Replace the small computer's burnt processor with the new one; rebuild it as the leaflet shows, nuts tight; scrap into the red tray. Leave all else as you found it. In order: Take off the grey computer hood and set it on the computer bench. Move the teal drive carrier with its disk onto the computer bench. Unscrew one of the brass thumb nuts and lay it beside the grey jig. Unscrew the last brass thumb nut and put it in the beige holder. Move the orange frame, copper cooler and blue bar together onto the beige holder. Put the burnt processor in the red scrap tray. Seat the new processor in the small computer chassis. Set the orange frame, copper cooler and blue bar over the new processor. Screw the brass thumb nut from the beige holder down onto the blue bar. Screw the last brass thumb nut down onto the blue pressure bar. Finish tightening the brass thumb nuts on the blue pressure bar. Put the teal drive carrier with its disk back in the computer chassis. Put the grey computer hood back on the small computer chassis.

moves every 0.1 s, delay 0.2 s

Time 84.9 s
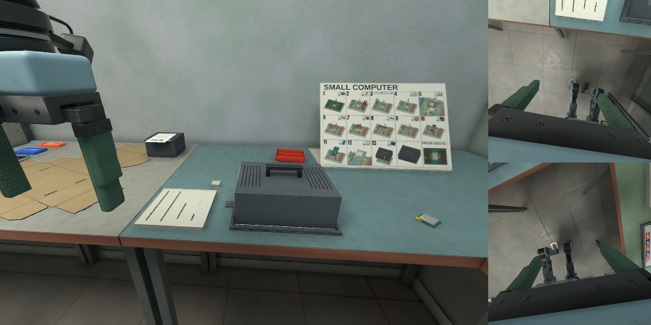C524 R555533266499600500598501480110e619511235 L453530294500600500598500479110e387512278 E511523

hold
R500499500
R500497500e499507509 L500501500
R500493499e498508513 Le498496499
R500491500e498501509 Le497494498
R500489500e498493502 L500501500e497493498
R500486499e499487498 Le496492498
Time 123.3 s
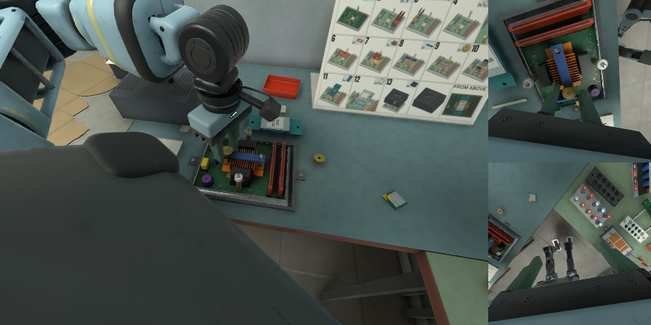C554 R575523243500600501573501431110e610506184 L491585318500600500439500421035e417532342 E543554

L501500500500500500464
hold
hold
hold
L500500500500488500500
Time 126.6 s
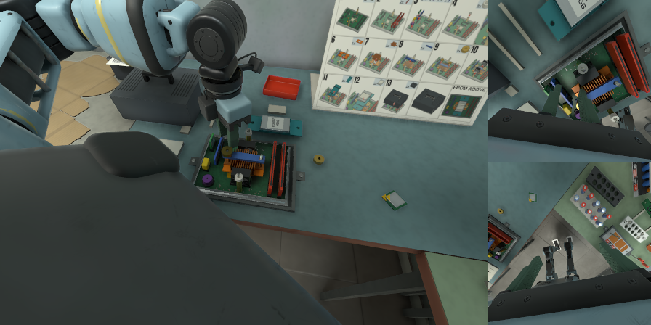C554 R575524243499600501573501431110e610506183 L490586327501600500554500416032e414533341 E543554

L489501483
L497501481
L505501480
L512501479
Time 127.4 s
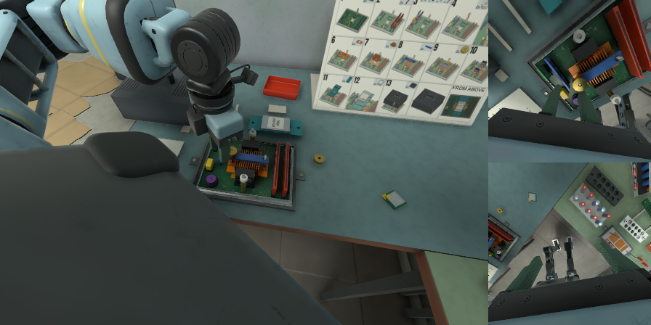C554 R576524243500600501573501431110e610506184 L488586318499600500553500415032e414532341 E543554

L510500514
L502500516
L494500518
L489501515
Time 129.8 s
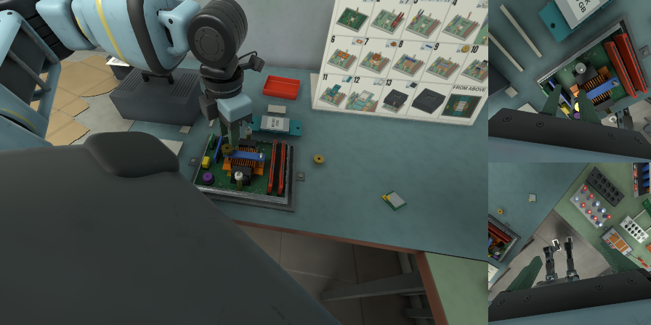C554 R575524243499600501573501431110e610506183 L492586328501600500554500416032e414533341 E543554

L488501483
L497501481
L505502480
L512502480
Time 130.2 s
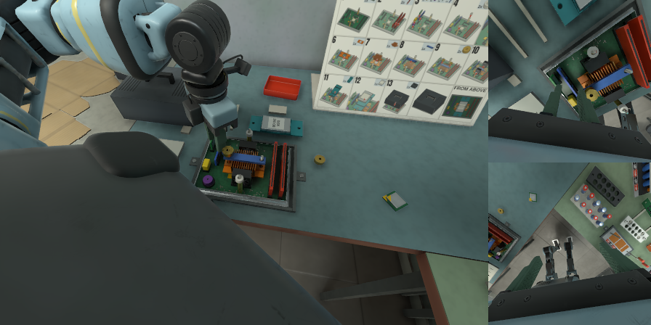C554 R576524243500600501573501431110e610506183 L484586324500600502555501416030e409534338 E543554

L515502490
L519502502
Re500500499 L521501511e516495505
L518501513
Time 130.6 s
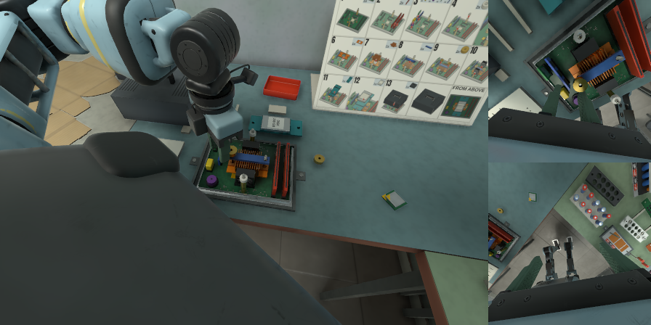C554 R576524243500600501573501431110e610506184 L488586318499600500553500415032e414533341 E543554

L509499507
L500497496
L496496492
hold
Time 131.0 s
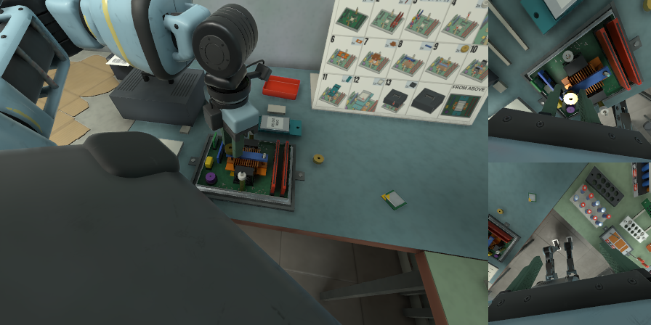C554 R575524243499600501573501431110e610506184 L494586321500600499553500415033e419531343 E543554

hold
hold
hold
L500500501500500500495
hold
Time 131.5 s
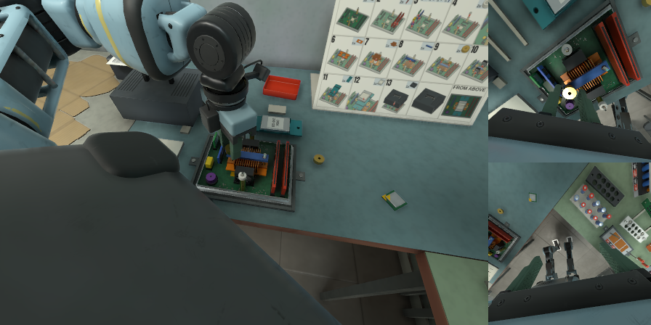C554 R575524243500600501573501431110e610506183 L493585319500600500553500415032e419531342 E543554

L501500500500500500495
hold
L500500500500500500495
hold
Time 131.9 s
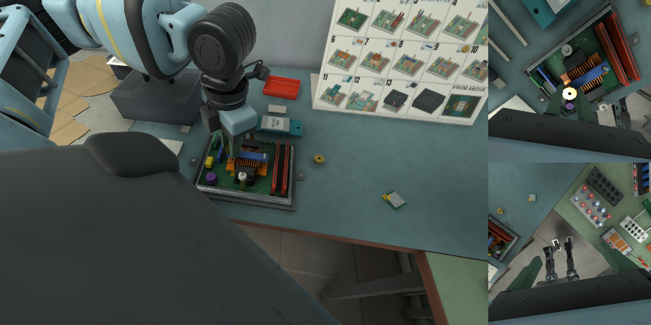C554 R575524243500600501573501431110e610506183 L493585319500600500553500415024e419531342 E543554

L500500500500496500500
L500500500500477500500
L500499500500458500500
L500499500500448500500e500496499
L500498500501446500500
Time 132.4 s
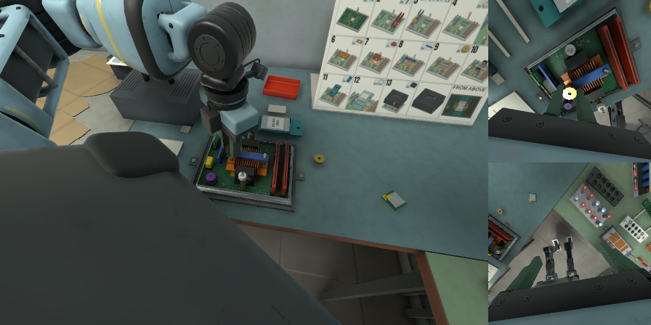C554 R575524243500600501573501431110e610506183 L493585319500600500565500424024e419531342 E543554

L500498500501446500500
L500497500500450500500e500495499
L500498500500469500500
L500499500500489500500
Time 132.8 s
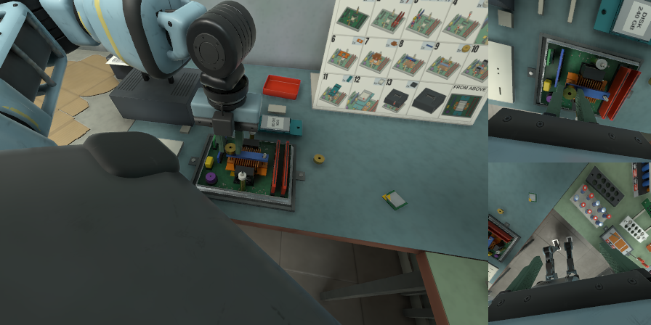C554 R575524243500600501573501431110e610506183 L493584319500600500600500493024e419530342 E543554

hold
hold
L500495500
L500490501
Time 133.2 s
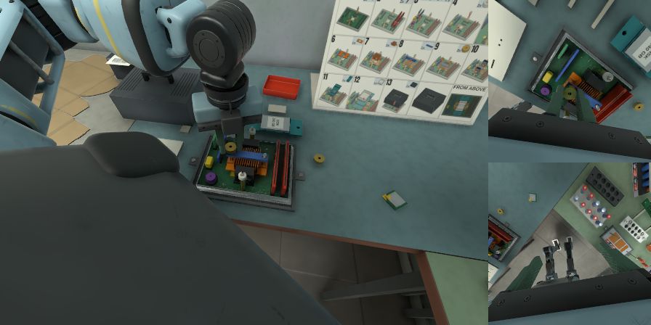C554 R575524243500600501573501431110e610506183 L493584319500600500598500521024e419529342 E543554

L502484507500501500500
L505481516500502500500
L509487531500504500500
L512496544500506500500
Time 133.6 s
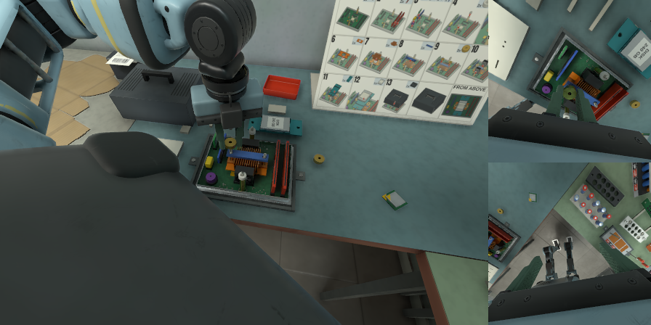C554 R575524243500600501573501431110e610506183 L493580320500600500598500521024e419528342 E543554

L513501551500507500500
L514501552501508500500
L514500551501508500500e514497503
L514501551501507500500
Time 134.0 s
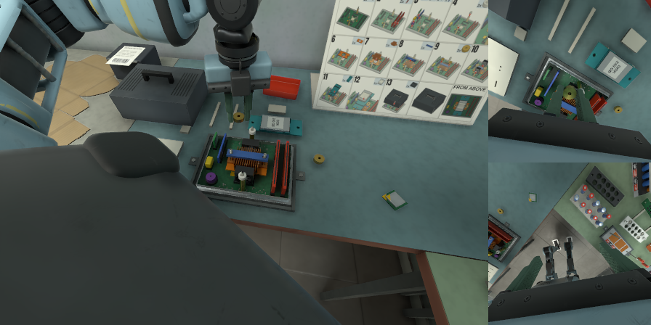C554 R575524243500600501573501431110e610506183 L498576337500600499599500513024e421528342 E543554

L514507551501507500500
L513516547501507500500
L510529537501505500500
L506539525501503500500
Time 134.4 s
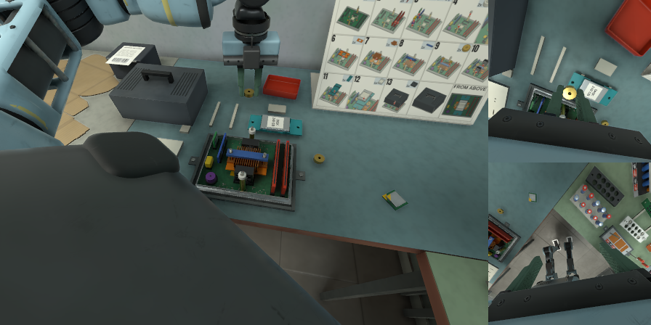C554 R575523243500600501573501431110e610506184 L504577360500600499600500502024e428528344 E543554

L503538513e507513502
L502532504e504508501
L501522500
L500513500
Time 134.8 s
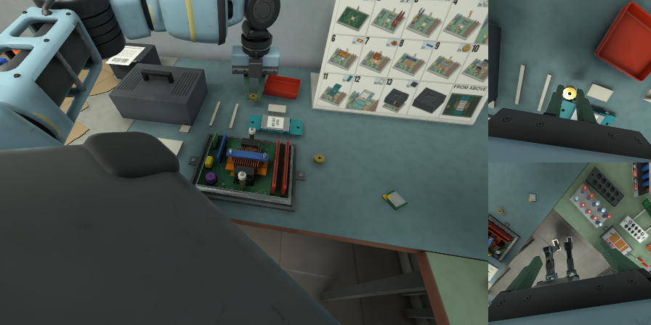C554 R575524243500600501573501431110e610506183 L507592371499600500600501497024e434534345 E543554

L500506500
L500501500500501500500
hold
hold
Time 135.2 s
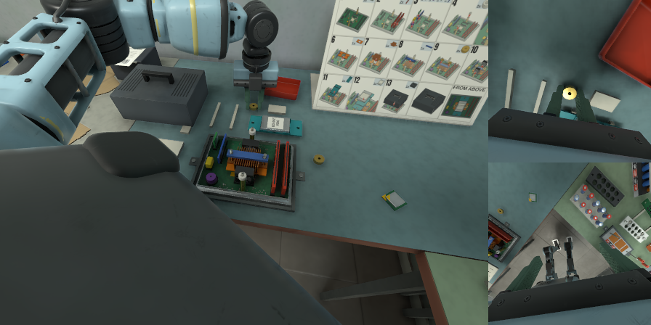C554 R575524243500600501573501431110e610506183 L508599372500600500600500496024e435536346 E543554

L500501500500500500510
L500501500500500500508
hold
hold
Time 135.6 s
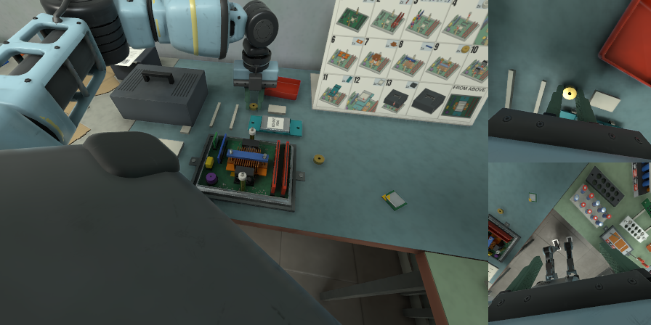C554 R576524243500600501573501431110e610506183 L508599372500600500600500496028e435536346 E543554

L500499500
L500495500
L500489500
L500481499
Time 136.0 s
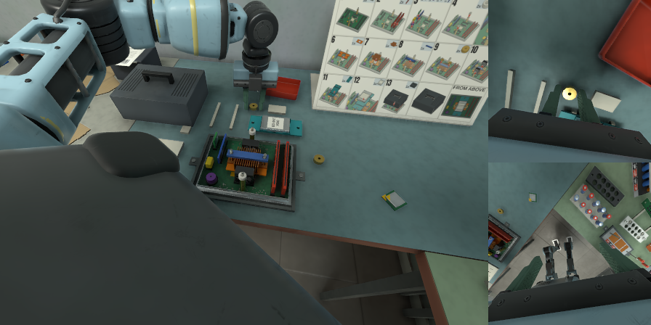C554 R576524243500600501573501431110e610506183 L507599372500600500600500496032e435536346 E543554

L500472496
L499465487
L498463477500501500540
L497472466500503500540e489488497
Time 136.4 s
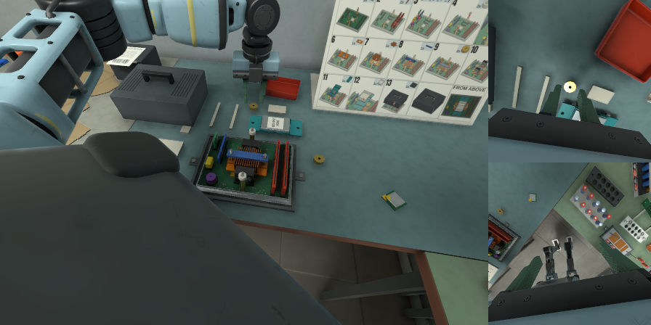C554 R576524243500600501573501431110e610506183 L507591371500600500600500496032e434533345 E543554

L496483457499504500540e488491497
L495493452499503500540e490496498
L495498451500503500537e490498498
L496501450500504500500e495496498
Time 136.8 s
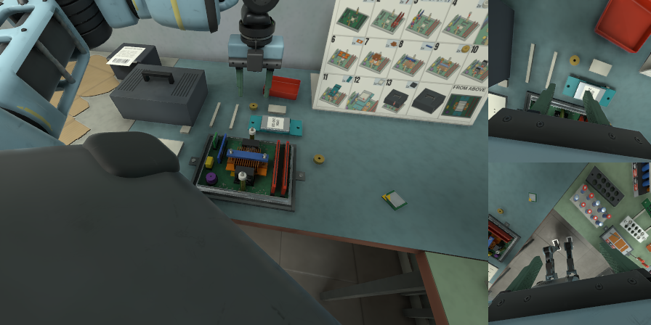C554 R575524243499600501573501431110e610506183 L506578357500600500600500492060e430528344 E543554

L496501450499504501500e499499500
L496499451499503500500e502498500
L496501454499503500500e504495500
L496509462499503500500
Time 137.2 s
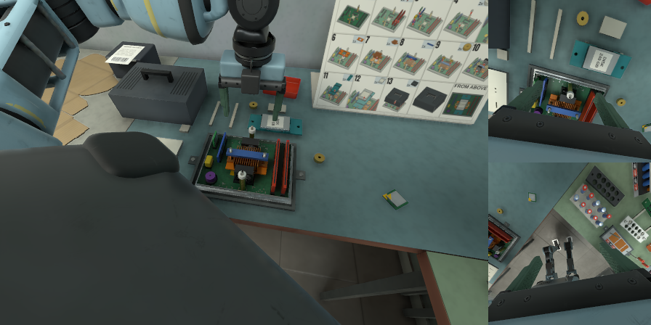C554 R575524243499600501573501431110e610506184 L504577335500600501599500487097e427527344 E543554

L498513473
L499515486499501500500
L500512495
L500506499
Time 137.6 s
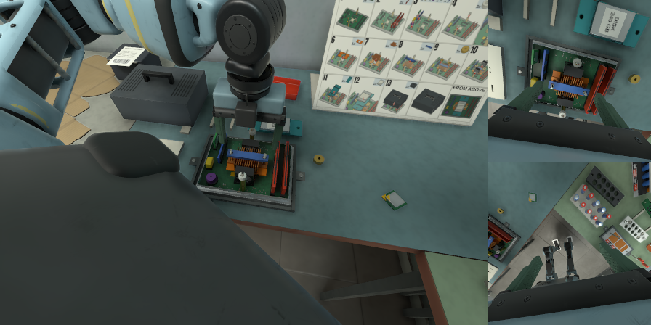C554 R575524243500600501573501431110e610506183 L502581319500600500599500483097e429527344 E543554

L500502500
hold
hold
L500503501
L499508501
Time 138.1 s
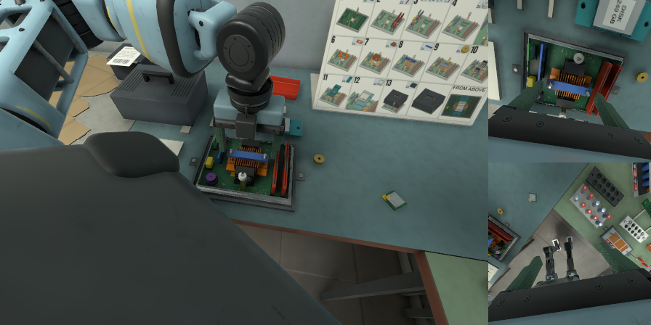C554 R576524243500600501573501431110e610506183 L502584317500600500598500482097e429529344 E543554

L499513500
L500516500
L500517500
L500516500
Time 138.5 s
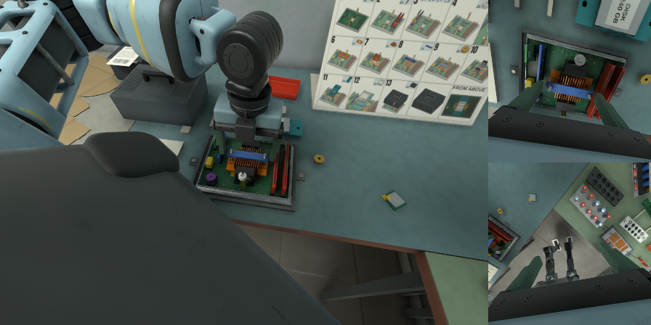C554 R576524243500600501573501431110e610506183 L502588318500600500598500483097e429530344 E543554

L500513500
L500509500
hold
hold
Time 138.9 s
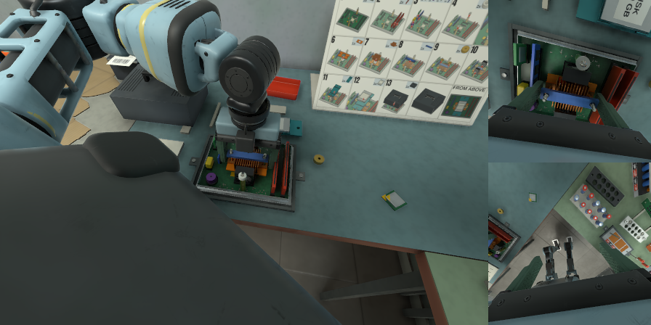C554 R576524243500600501573501431110e610506183 L502594318500600500598500483097e429533345 E543554

L500500500
hold
L500500500500500500494
hold
L500500500500500500494
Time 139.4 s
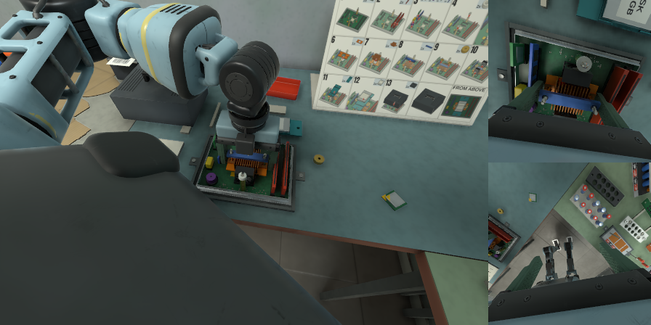C554 R576524243500600501573501431110e610506183 L502596318500600500598500483097e430534345 E543554

L500500500500500500494
hold
hold
L500499500
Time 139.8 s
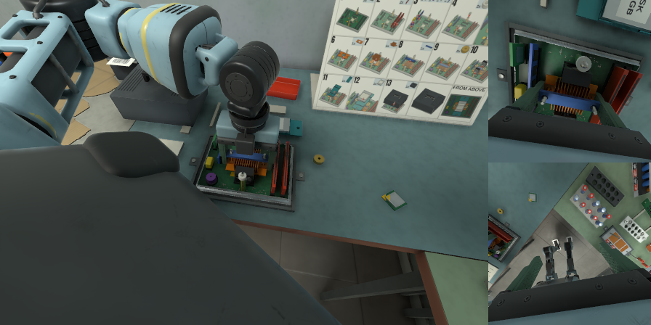C554 R576524243500600501573501431110e610506183 L502596318500600500598500483091e430534345 E543554

L500496500
L500491500
L500485500
Re500500499 L500480500e500488499
L500478500
L500478500
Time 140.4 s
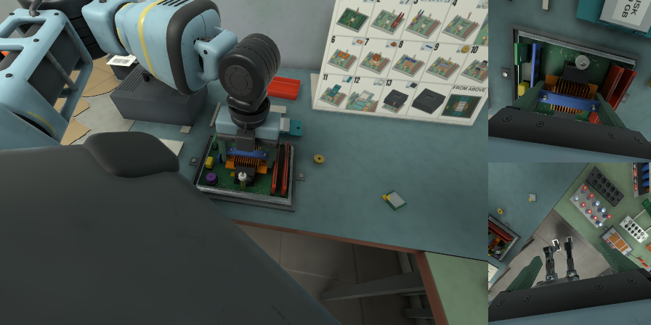C554 R576524243500600501573501431110e610506183 L502592318500600500598500482091e429533345 E543554

L500483500
L501488500
hold
L500498500
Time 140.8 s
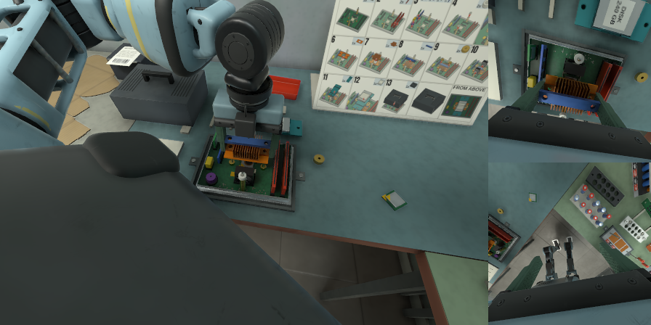C554 R575524243500600501573501431110e610506183 L502583318500600500598500483091e429528344 E543554

hold
hold
L500495501
L499491504
L496490514
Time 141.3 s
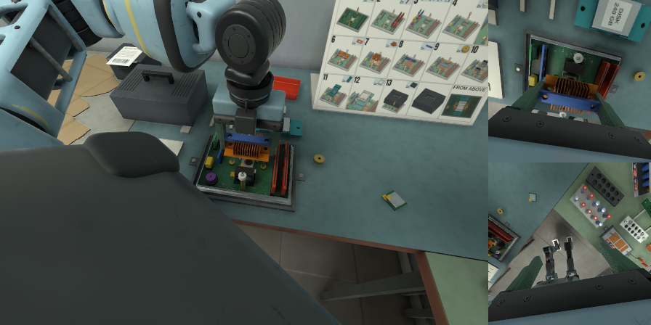C554 R575524243500600501573501431110e610506183 L502582317500600500598500482091e429528344 E543554

L493491525
L489495536
L487498544
L486500547e481502495
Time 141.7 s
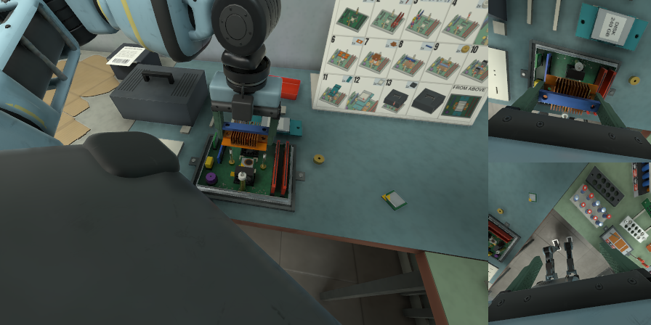C554 R575524243500600501573501431110e610506183 L501579322500600500598500482091e425528343 E543554

L486500548
L487499549
L486501549
L486507547
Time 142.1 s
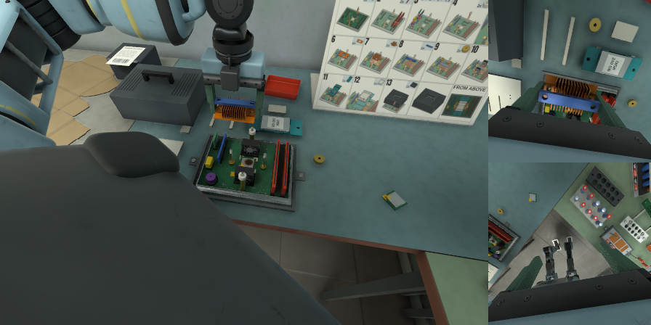C554 R575524243500600501573501431110e610506183 L495578344500600499598500482091e417529342 E543554

L487515544
L491526534
L494534522e500508501
L497534511e502508501
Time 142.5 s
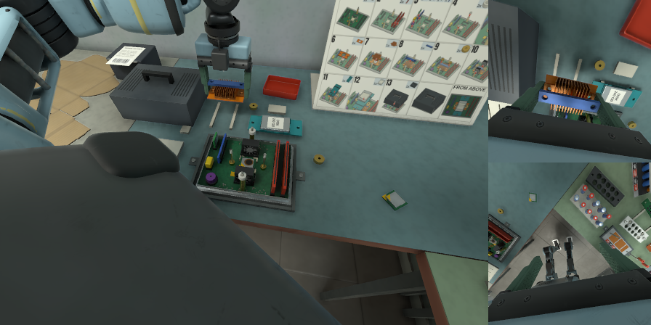C554 R575524243500600501573501431110e610506183 L489581364500600499598500482091e415532341 E543554

L499527504e501505501
L500518500e500504500
L500510499
L500504499
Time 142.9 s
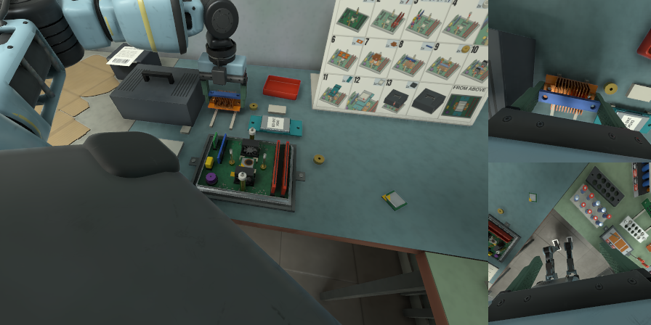C554 R575524243500600501573501431110e610506183 L487595371500600500598500483091e415535341 E543554

hold
L501501500
hold
L500502500500500500510
L500502500500500500509
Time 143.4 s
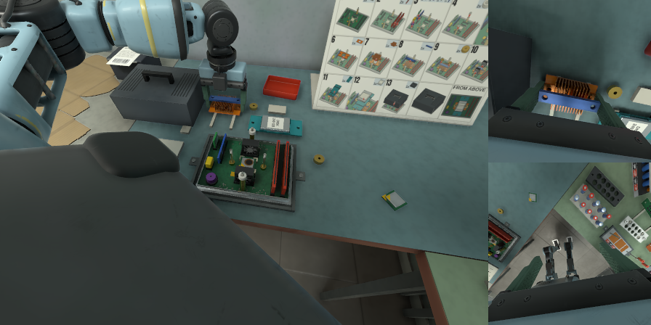C554 R575524243500600501573501431110e610506183 L487598371500600500598500483091e415536342 E543554

hold
hold
L500499500
L500495500
L500490500
